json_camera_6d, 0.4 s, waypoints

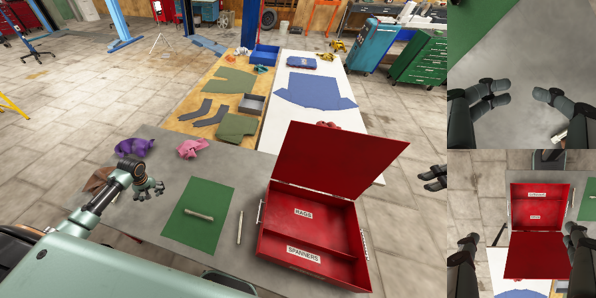R 450 70 287, 0 66 75, -97 -19 16, 126, tips 0 -75 146, 12 74 147, -12 74 147. L -335 222 778, 0 66 75, -87 38 -33, 28, tips 0 23 130, 12 -22 131, -12 -22 131. Base. Head 14 49. Camera 1655, 0 -66 -75
{"right": {"position": [0.450, 0.070, 0.287], "rotation": [-0.247, 0.729, -0.638, -0.969, -0.187, 0.162], "gripper": 0.126, "thumb": [0.000, -0.075, 0.146], "index": [0.012, 0.074, 0.147], "middle": [-0.012, 0.074, 0.147]}, "left": {"position": [-0.335, 0.222, 0.778], "rotation": [0.501, 0.650, -0.570, -0.865, 0.378, -0.329], "gripper": 0.028, "thumb": [0.000, 0.023, 0.130], "index": [0.012, -0.022, 0.131], "middle": [-0.012, -0.022, 0.131]}, "base": [0.000, 0.000, 0.000], "head": [0.250, 0.851]}

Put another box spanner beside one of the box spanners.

{"right": {"position": [0.450, 0.070, 0.287], "rotation": [-0.247, 0.729, -0.639, -0.969, -0.187, 0.162], "gripper": 0.126, "thumb": [0.000, -0.075, 0.146], "index": [0.012, 0.074, 0.147], "middle": [-0.012, 0.074, 0.147]}, "left": {"position": [-0.465, 0.193, 0.802], "rotation": [0.076, 0.749, -0.658, -0.997, 0.056, -0.052], "gripper": 0.029, "thumb": [0.000, 0.023, 0.130], "index": [0.012, -0.022, 0.131], "middle": [-0.012, -0.022, 0.131]}, "base": [0.000, 0.000, 0.000], "head": [0.249, 0.851]}
